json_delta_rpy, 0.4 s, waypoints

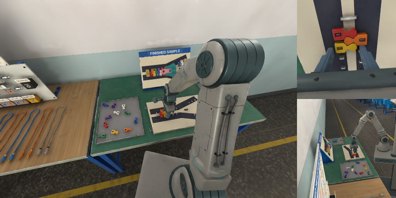R 440 133 41, -1 1 -100, 92 39 0, 53. Base. Head 12 49. Camera 0 166 669, 65 14 -75, 21 -98 0

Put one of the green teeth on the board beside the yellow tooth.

{"arm": {"position": {"x": -8.0, "y": 13.6, "z": 20.0}, "rotation": {"roll": 0.1, "pitch": 0.0, "yaw": -0.2}}}
